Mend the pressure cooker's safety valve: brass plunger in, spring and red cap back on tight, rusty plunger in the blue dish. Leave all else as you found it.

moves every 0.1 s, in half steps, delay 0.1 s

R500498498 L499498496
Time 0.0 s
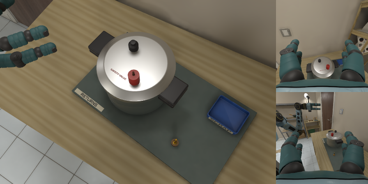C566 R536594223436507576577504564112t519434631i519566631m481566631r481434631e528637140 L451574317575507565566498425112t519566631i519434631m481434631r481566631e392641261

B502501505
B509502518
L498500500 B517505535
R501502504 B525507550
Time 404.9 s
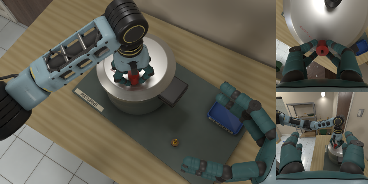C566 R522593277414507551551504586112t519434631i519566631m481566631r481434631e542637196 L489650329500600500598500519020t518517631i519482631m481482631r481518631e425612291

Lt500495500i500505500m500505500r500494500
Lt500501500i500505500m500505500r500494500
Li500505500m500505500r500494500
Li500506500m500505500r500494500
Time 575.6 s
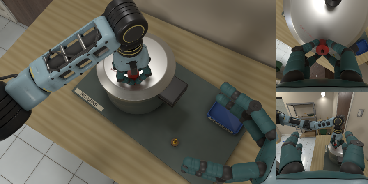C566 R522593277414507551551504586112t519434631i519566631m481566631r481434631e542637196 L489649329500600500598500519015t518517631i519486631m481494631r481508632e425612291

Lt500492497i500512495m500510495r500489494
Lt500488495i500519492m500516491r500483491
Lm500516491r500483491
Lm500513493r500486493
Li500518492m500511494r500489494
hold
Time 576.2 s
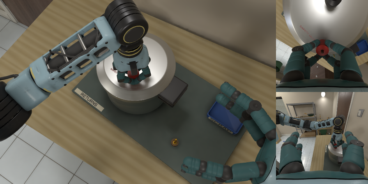C566 R522593277414507551551504586112t519434631i519566631m481566631r481434631e542637196 L489650329500600500598500519014t519516630i519486631m481496629r481505630e425612291

Li500517492
Lm500512494r500487493
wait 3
Lt500493498i500513495m500509495r500490495
Lt500498499i500504498m500503498r500497498
Lt500501500i500499500m500499500r500501500
Lt500503500i500497500m500497500r500503500
Lt500503500i500497500m500496500r500504500
Lr500503500
Lt500502500i500498500m500497500r500503500
Lt500499499m500497500r500503500
Lt500496499
Lt500496500
Lm500500501
Lr500501501
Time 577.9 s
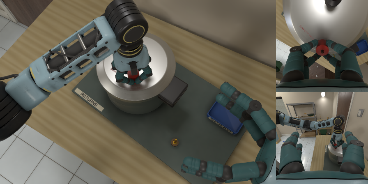C566 R522593277414507551551504586112t519434631i519566631m481566631r481434631e542637196 L489650329500600500598500519016t519516630i519484631m481492630r481509630e425612291

Lt500503501i500505500m500500502r500501502
Lm500502501r500500502
Li500505500r500498502
Li500499500m500503501r500497501
Li500499499r500496500
Lt500496499i500507497m500505497r500494497
Lt500492497i500515494m500512493r500488493
Lt500489496i500520492m500517490r500483490
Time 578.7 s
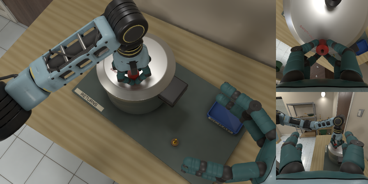C566 R522593277414507551551504586112t519434631i519566631m481566631r481434631e542637196 L489650329500600500598500519014t519517630i519486631m481494631r481507631e425612291

hold
Lt499491497m500511494r500487494
Lm500512493r500487493
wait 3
Lt500494498i500513495m500509495r500490495
Lt500498499i500504498m500503498r500497498
Lt500501500i500499500m500499500r500501500
Lt500503500i500497500m500497500r500503500
Lt500503500i500497500m500497500r500503500
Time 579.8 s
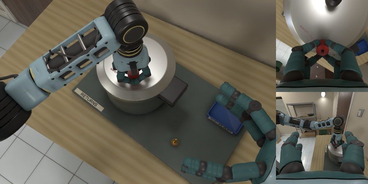C566 R522593277414507551551504586112t519434631i519566631m481566631r481434631e542637196 L489650329500600500598500519014t519517630i519486631m481496629r481505629e425612291

hold
Lm500497500r500503500
Lt500498500r500504501
Lt500496500m500497500
Lm500498500
hold
Lm500500501
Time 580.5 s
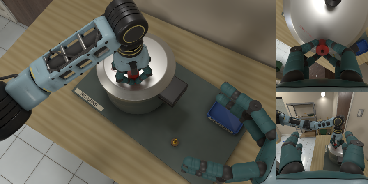C566 R522593277414507551551504586112t519434631i519566631m481566631r481434631e542637196 L489650329500600500598500519016t519517631i519485631m481492630r481509630e425612291

Lt499502501i500504500m500499502r500500502
Lm500500502r500499501
Lt500502501i500504500m500501502r500498501
Li500499500m500503501r500496500
Lr500496500
Lt500497499i500506498m500504498r500496498
Lt500492497i500513495m500510494r500490494
Lt500488496i500519492m500516491r500484491
Lt500490496i500518492m500516491r500484491
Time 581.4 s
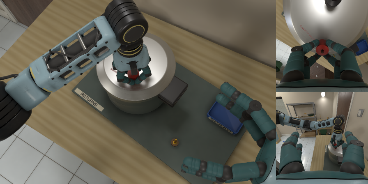C566 R522593277414507551551504586112t519434631i519566631m481566631r481434631e542637196 L489650329500600500598500519012t519515630i519487631m481495630r481506630e425612291

Lt500490496m500512493r500487493
Li500518492m500510494r500489494
Li500517492m500510495r500489495
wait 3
Lt499493497i500513494m500508496r500492496
Lt500498500i500505499m500503499r500497499
Lt500501500i500499500m500499500r500501500
Lt500503500i500497500m500497500r500503500
Lt500503500i500497500m500496500r500504500
hold
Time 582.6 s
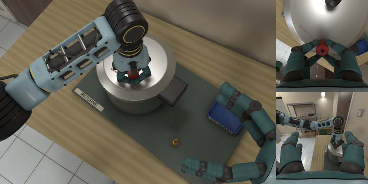C566 R522593277414507551551504586112t519434631i519566631m481566631r481434631e542637196 L489650329500600500598500519017t519518630i519484631m481495629r481506629e425612291

Li500498500m500497500
Lt500499500m500497500r500503500
Lt500497500r500503500
Li500501500
hold
Lm500500499
Lt499501500i500504500m500500502r500500502
Li500505500
Lr500499502
Lt500501501i500499500m500503501r500497501
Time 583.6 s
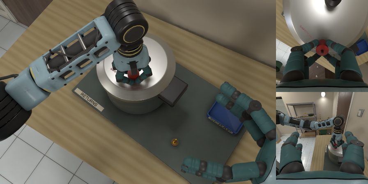C566 R522593277414507551551504586112t519434631i519566631m481566631r481434631e542637196 L489649329500600500598500519015t518517631i519486632m481492631r481508631e425612291

Lm500504501r500496501
Lt500498499i500506498m500503498r500497498
Lt500493497i500513495m500509495r500491495
Lt500489496i500519492m500515491r500485491
Lt500490496i500519492m500516491r500484491
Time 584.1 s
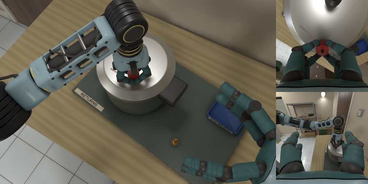C566 R522593277414507551551504586112t519434631i519566631m481566631r481434631e542637196 L489650329500600500598500519011t519515630i519488631m481496629r481505630e425612291

Lm500513493
Lt500491497i500518492m500510495r500488494
Lm500512494r500487493
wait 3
Lt500493497i500513494m500509495r500490495
Lt500498499i500505498m500503498r500497498
Lt500501500i500499500m500499500r500501500
Lt500503500i500497500m500497500r500503500
Lt500504500i500497500m500496500r500504500
Lt500503500
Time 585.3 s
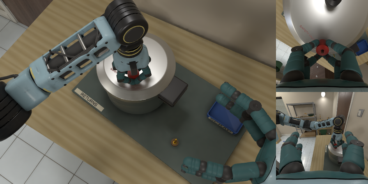C566 R522593277414507551551504586112t519434631i519566631m481566631r481434631e542637196 L489650329500600500598500519017t519518630i519485631m481496629r481506629e425612291

Lt500501500i500498500m500497500r500504500
Lt500497500m500497500
Lt500496500
Lm500499501
Lr500501501
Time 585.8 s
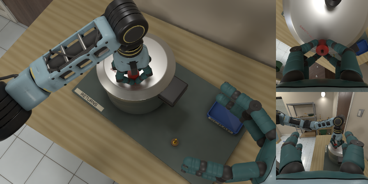C566 R522593277414507551551504586112t519434631i519566631m481566631r481434631e542637196 L489650329500600500598500519017t519516630i519483631m481493630r481509629e425612291

hold
Lt499502501i500505500m500501502r500500502
Lr500499502
Lm500502501r500498501
Li500499500m500503500r500496501
Lt500499500i500502500m500501500r500499500
Lt500495499i500509497m500507497r500493497
Lt500490497i500516494m500514493r500487493
Lt500489495i500519491m500518490r500483490
Lr500484491
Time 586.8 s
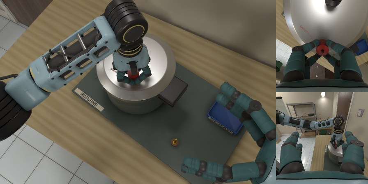C566 R522593277414507551551504586112t519434631i519566631m481566631r481434631e542637196 L489650329500600500598500519011t519515631i519488631m481496630r481506630e425612291

Lt500489496i500519491m500513493r500487494
Li500518492m500514492r500486493
hold
hold
hold
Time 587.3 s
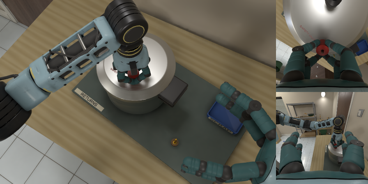C566 R522593277414507551551504586112t519434631i519566631m481566631r481434631e542637196 L489650329500600500598500519012t519515630i519487631m481498630r481504629e425612291

Lt500492497i500514494m500511494r500489494
Lt500497499i500505498m500504498r500496498
Lt500501500i500499500m500499500r500501500
Lt500503500i500497500m500497500r500504500
Lt500504500i500496500m500495500r500505500
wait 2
Lt500498500r500503501
Lt500497500m500498500
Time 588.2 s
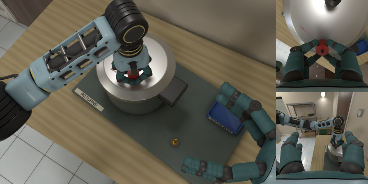C566 R522593277414507551551504586112t519434631i519566631m481566631r481434631e542637196 L489650329500600500598500519018t519517630i519483631m481493629r481509630e425612291

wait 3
Lt499497501i500505500m500500502r500499502
Lm500501502r500498501
Lt500501500i500505500m500502501r500497501
L496500500i500500499m500504501r500495500
Lt500494498i500507498m500505498r500494498
Lt500489496i500514494m500511494r500488493
Lt500486495i500519492m500516490r500483490
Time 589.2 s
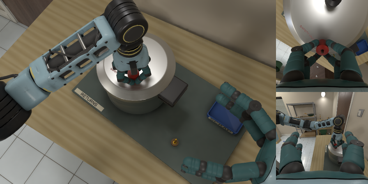C566 R522593277414507551551504586112t519434631i519566631m481566631r481434631e542637196 L489650330500600500598500519012t519515631i519486631m481494631r481508632e425612291

hold
Lm500512494r500488494
Lt499489496
Lm500510495
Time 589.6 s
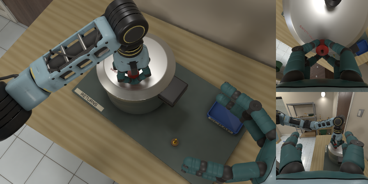C566 R522593277414507551551504586112t519434631i519566631m481566631r481434631e542637196 L489650329500600500598500519012t519514631i519486631m481496630r481504630e425612291

hold
Li500518492r500490495
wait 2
Lt500494498i500509497m500505498r500495498
Lt500499500i500499500m500499500r500499500
Lt500502500i500498500m500498500r500502500
Lt500504500i500496500m500496500r500504500
Lt500504500i500496500m500496500r500504500
Lm500496500r500504500
Li500499500m500496500r500504500
Lt500498500
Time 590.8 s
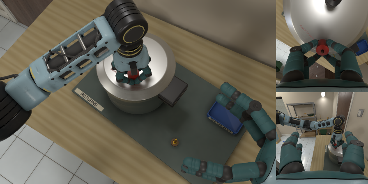C566 R522593277414507551551504586112t519434631i519566631m481566631r481434631e542637196 L489650329500600500598500519020t519518631i519482631m481493629r481508629e425612291

Lm500499500
hold
Lr500502500
hold
Lt499495500i500505500m500501502r500500502
hold
Lt499501500i500505500m500502502
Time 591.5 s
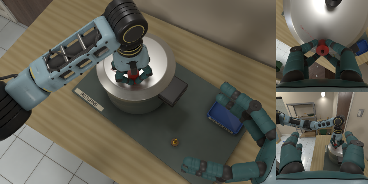C566 R522593277414507551551504586112t519434631i519566631m481566631r481434631e542637196 L489650330500600500598500519014t519515631i519485631m481491631r481509630e425612291

Lm500504501r500497501
Li500500499m500505500r500497501
Lr500496500
Lt500496499i500506498m500505498r500496498
Lt500492497i500513495m500511494r500490494
Lt500488495i500519492m500517490r500484491
Li500518492m500518490r500483491
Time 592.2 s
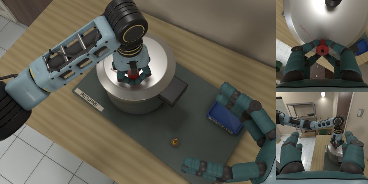C566 R522593277414507551551504586112t519434631i519566631m481566631r481434631e542637196 L489650330500600500598500519011t519515630i519488631m481495631r481507630e425612291

Li500518492m500514492r500486492
Lm500511494r500488494
Lm500513492r500487493
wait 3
Lt500493498i500513495m500510495r500490495
Lt500498499i500504498m500503498r500497498
Lt500501500i500499500m500499500r500501500
Lt500503500i500497500m500497500r500503500
Lt500504500i500497500m500496500r500504500
hold
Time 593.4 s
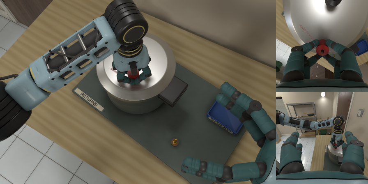C566 R522593277414507551551504586112t519434631i519566631m481566631r481434631e542637196 L489650329500600500598500519016t519517630i519485631m481496629r481506629e425612291

Li500498500m500497500r500504500
Lt500497500m500497500
Lt500496500m500498500
hold
hold
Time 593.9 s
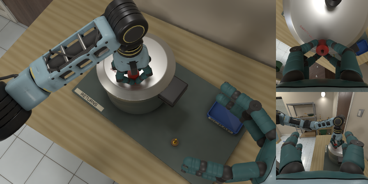C566 R522593277414507551551504586112t519434631i519566631m481566631r481434631e542637196 L489650330500600500598500519016t519516630i519484631m481493629r481510629e425612291

Li500501500
Lt499502500i500504500m500500502r500500502
Lt499502501
Li500504501m500501502r500499502
Li500499500m500503501r500497501
Lr500496500
Lt500499500i500502499m500500499
Lt500494498i500510497m500507496r500493496
Lt500490496i500516494m500513493r500486493
Lt500488496i500520492m500518491r500482491
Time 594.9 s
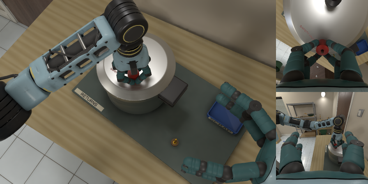C566 R522593277414507551551504586112t519434631i519566631m481566631r481434631e542637196 L489650330500600500598500519013t518516631i519487631m481495630r481508631e425612291

Lt500490496i500518492m500516492r500484492
Lt500490496i500518492m500512494r500488494
Lm500513492r500487492
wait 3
Lt500493497i500513494m500510495r500490495
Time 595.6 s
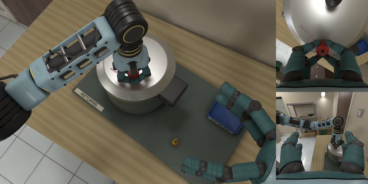C566 R522593277414507551551504586112t519434631i519566631m481566631r481434631e542637196 L489650329500600500598500519013t519516630i519487631m481498629r481505629e425612291

Lt500498499i500505498m500503498r500496498
Lt500501500i500499500m500499500r500501500
Lt500503500i500497500m500497500r500503500
Lt500504500i500496500m500496500r500504500
Lt500503500
Lt500501500m500497500r500504500
Lt500497500m500497500
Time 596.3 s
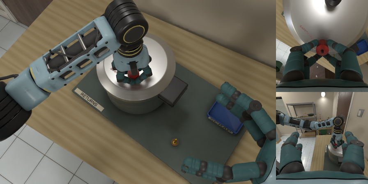C566 R522593277414507551551504586112t519434631i519566631m481566631r481434631e542637196 L489650329500600500598500519020t519519630i519483631m481495629r481509629e425612291

Lt500496500
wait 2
Lm500499501
Lt499502501i500505500m500499503r500500502
hold
Lm500501502r500499502
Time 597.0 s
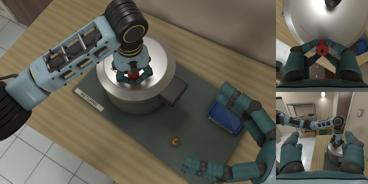C566 R522593277414507551551504586112t519434631i519566631m481566631r481434631e542637196 L489650330500600500598500519016t519517631i519485631m481494630r481510630e425612291

Li500499500m500502501r500497501
Lr500495500
Lr500494500
Lt500496499i500506498m500505498r500495498
Lt500491497i500514495m500512494r500488494
Lt500488495i500520492m500518490r500483490
Lm500518490r500483490
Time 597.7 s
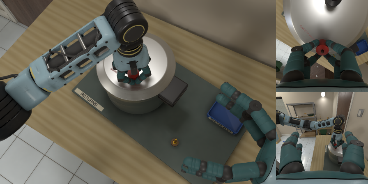C566 R522593277414507551551504586112t519434631i519566631m481566631r481434631e542637196 L489650330500600500598500519012t518515631i519487631m481497630r481506631e425612291

Lt500489496i500518492m500514492r500487493
Li500517492m500514492r500486492
hold
hold
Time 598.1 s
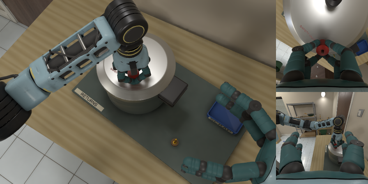C566 R522593277414507551551504586112t519434631i519566631m481566631r481434631e542637196 L489650329500600500598500519012t519515630i519487631m481498630r481505630e425612291

hold
Lt500493498i500513495m500511495r500489495
Lt500497499i500504498m500504498r500496498
Lt500501500i500499500m500499500r500501500
Lt500503500i500497500m500497500r500503500
Lt500504500i500496500m500496500r500504500
hold
Lm500496500r500504500
Lt500498500r500503500
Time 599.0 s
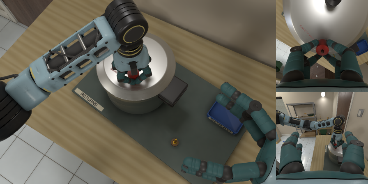C566 R522593277414507551551504586112t519434631i519566631m481566631r481434631e542637196 L489650329500600500598500519020t519519630i519483631m481495630r481509630e425612291

Lt500496500i500501500m500497500
Li500501500r500501500
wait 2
Lt500501500i500504500m500500501r500499501
Lm500501501
Li500504500r500498501
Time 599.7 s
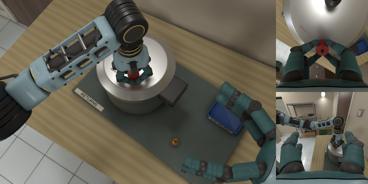C566 R522593277414507551551504586112t519434631i519566631m481566631r481434631e542637196 L489650330500600500598500519015t519517631i519486631m481494630r481510631e425612291

Li500499500m500502501r500497501
Lt500501500r500496500
Lr500495500
Lt500498500i500505499m500503499r500496498
Lt500493498i500512496m500509495r500490495
Lt500489496i500518492m500516491r500484491
Lt500490496i500518492m500516491r500483491
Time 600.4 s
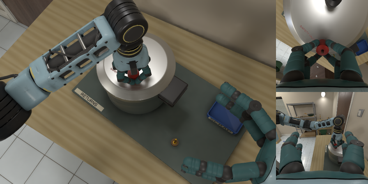C566 R522593277414507551551504586112t519434631i519566631m481566631r481434631e542637196 L489650329500600500598500519011t519515630i519488630m481498629r481506630e425612291

Lt499490496m500513493r500486493
Lt499491497m500513493r500486493
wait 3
Lt500493498i500513495m500510495r500489495
Lt500498499i500504498m500503498r500496498
Lt500501500i500499500m500499500r500501500
Lt500503500i500497500m500497500r500503500
Lt500504500i500497500m500496500r500504500
hold
Lm500497500r500504500
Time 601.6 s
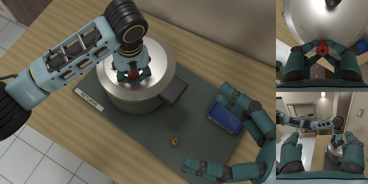C566 R522593277414507551551504586112t519434631i519566631m481566631r481434631e542637196 L489650329500600500598500519018t519518630i519484631m481496629r481507630e425612291

Lt500497500m500497500
Lt500496500r500503500
Lr500501501
Lr500501501
Lm500499501
Lt499502501i500504501m500499503r500497501
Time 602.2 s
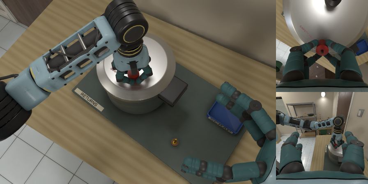C566 R522593277414507551551504586112t519434631i519566631m481566631r481434631e542637196 L489650330500600500598500519016t519516630i519484631m481494629r481511631e425612291

hold
Li500505500m500501501r500496500
Li500502499
Lt500495498i500508496m500506497r500492496
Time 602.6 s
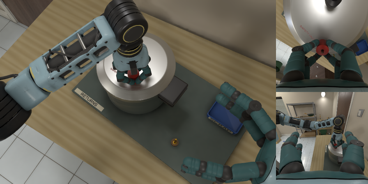C566 R522593277414507551551504586112t519434631i519566631m481566631r481434631e542637196 L489650330500600500598500519014t518517631i519487631m481494631r481509631e425612291

Lt500490497i500514494m500512494r500486493
Lt500488495i500518491m500516491r500482490
Lt500490496r500483491
Lt500490496i500518492m500513493r500487493
Li500517492m500511494r500489494
Lm500512493r500487493
hold
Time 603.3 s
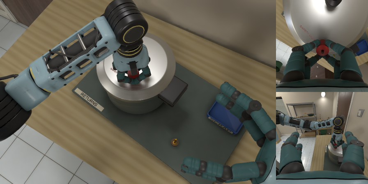C566 R522593277414507551551504586112t519434631i519566631m481566631r481434631e542637196 L489650329500600500598500519013t519516630i519486631m481497629r481505629e425612291

hold
hold
Lt500493498i500513495m500509496r500490495
Lt500498499i500504498m500503498r500497498
Lt500501500i500499500m500499500r500501500
Lt500503500i500497500m500497500r500503500
Lt500503500i500497500m500497500r500503500
Lr500503500
Lm500497500r500503500
Lt500499500m500497500r500503500
Lt500497500m500497500r500503500
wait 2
Lt500498500
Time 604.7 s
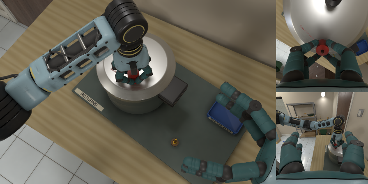C566 R522593277414507551551504586112t519434631i519566631m481566631r481434631e542637196 L489650330500600500598500519016t518518630i519486631m481492630r481510630e425612291

Lt499502500i500504500m500499502r500500502
hold
Lt500502501m500500502r500499502
Lt500501501i500499500m500502501r500497501
Lm500503501r500496501
Lt500501500m500504501r500495500
Lt500495499i500508498m500505498r500494497
Lt500490497i500515495m500512494r500487493
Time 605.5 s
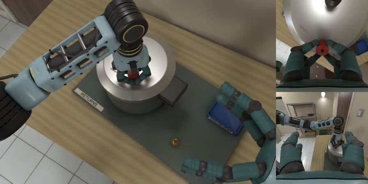C566 R522593277414507551551504586112t519434631i519566631m481566631r481434631e542637196 L489649330500600500598500519016t519518631i519485631m481494632r481508632e425612291

Lt500487495i500520492m500517490r500482490
hold
Lt500489496i500518492m500512493
Lm500513493
hold
Lt499490496
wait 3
Lt500493497i500514494m500510494r500489494
Lt500498499i500505498m500503498r500496498
Lt500501500i500499500m500499500r500501500
Lt500503500i500497500m500497500r500503500
Lt500504500i500496500m500495500r500504500
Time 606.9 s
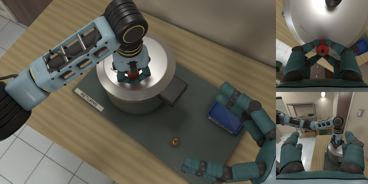C566 R522593277414507551551504586112t519434631i519566631m481566631r481434631e542637196 L489650329500600500598500519013t519516630i519486631m481497629r481505630e425612291

Lm500496500r500504500
Lm500496500r500504500
Lt500498500r500503500
Lt500496500
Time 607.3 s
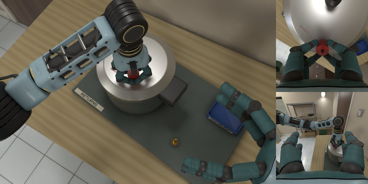C566 R522593277414507551551504586112t519434631i519566631m481566631r481434631e542637196 L489650330500600500598500519020t519519630i519483631m481493629r481509630e425612291

Lm500499501
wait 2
Lt499502501i500504501m500501502r500499502
Li500504500m500502501
Li500505500m500503501r500498501
Li500501500m500504500r500496500
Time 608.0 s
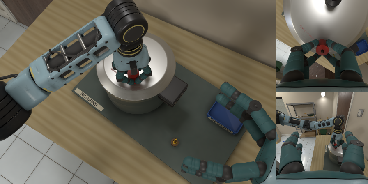C566 R522593277414507551551504586112t519434631i519566631m481566631r481434631e542637196 L489649330500600500598500519016t518518631i519486632m481493631r481509631e425612291

Lt500496499i500505498m500504498r500496498
Lt500492497i500511495m500510495r500489495
Lt500488495i500518492m500516491r500483491
Li500518492m500516491r500483491
Lt500490496i500518492m500513493r500487493
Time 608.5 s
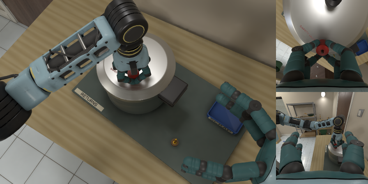C566 R522593277414507551551504586112t519434631i519566631m481566631r481434631e542637196 L489650330500600500598500519010t519515630i519488630m481498629r481504629e425612291

Lr500487493
hold
Li500517493
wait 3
Lt500493498i500513495m500509495r500490495
Lt500498499i500504498m500503498r500497498
Lt500501500i500499500m500499500r500501500
Lt500503500i500497500m500497500r500503500
Lt500503500i500497500m500496500r500504500
hold
Li500498500m500497500r500503500
Lt500498499m500497500r500503500
Lt500496500
Lm500499501
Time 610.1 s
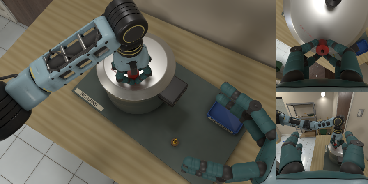C566 R522593277414507551551504586112t519434631i519566631m481566631r481434631e542637196 L489650330500600500598500519017t519517630i519483631m481492629r481509629e425612291

Lr500501501
hold
Lt500502501i500505500m500501502r500500502
Lm500502501r500498501
Li500505500m500503501
Li500500499r500496500
Li500499500
Lt500497499i500505498m500504498
Lt500493498i500512496m500510495r500491496
Lt500489496i500518493m500517491r500485492
